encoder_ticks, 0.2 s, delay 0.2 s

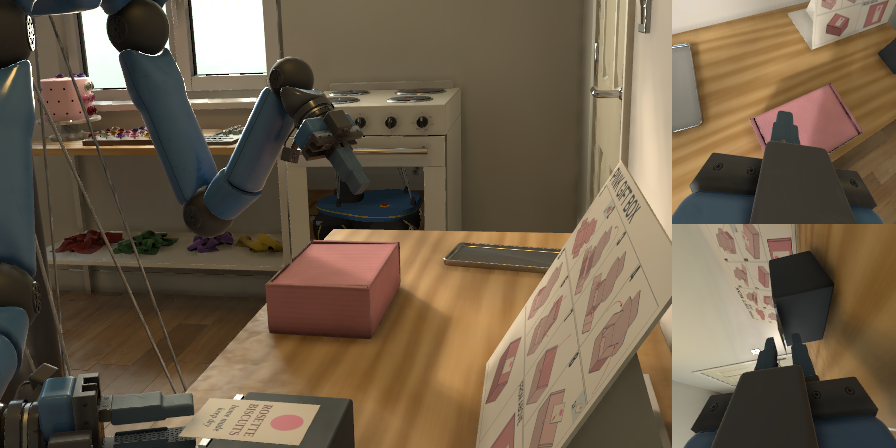R joints 65 21 71 88 -91 2, 483 -558 73, 90 43 -3, -4 0 -100, 23. L joints -17 15 131 13 -103 -10, 531 23 183, 58 -41 -71, -58 -81 0, 0. Torso joints 531. Base. Camera 805 -1188 435, -24 94 -25, 97 24 -4
2791,2287,2851,3050,1012,2076,23,1852,2224,3542,2198,879,1932,0,531,0,0,2048

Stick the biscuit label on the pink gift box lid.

2785,2291,2847,3048,1018,2076,0,1852,2224,3542,2198,879,1932,0,531,0,0,2048
